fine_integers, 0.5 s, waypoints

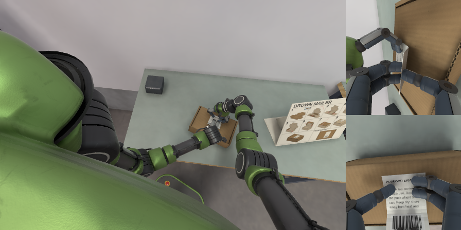R 602 40 84, -1 4 -100, 9 -100 -4, 26, tips 0 -22 130, 12 21 131, -12 21 131. L 536 33 112, 83 9 -56, -55 -6 -83, 0, tips 0 4 126, 12 -7 130, -12 -7 130. Base. Camera 88 34 969, 39 25 -89, 53 -85 0
60167,3961,8394,-31013,-1384,99,2625,0,-2210,12951,1152,2129,13052,-1151,2121,13067,53629,3255,11216,-16974,15312,-8161,0,0,401,12627,1151,-655,12989,-1152,-653,13009,0,0,0

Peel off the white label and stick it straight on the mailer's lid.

60196,3901,7139,-31016,-1382,111,2622,0,-2230,12959,1151,2164,13057,-1152,2157,13071,53628,3246,11222,-16974,15313,-8157,0,0,-235,12575,1151,1145,11289,-1151,1147,11309,-6,6,2
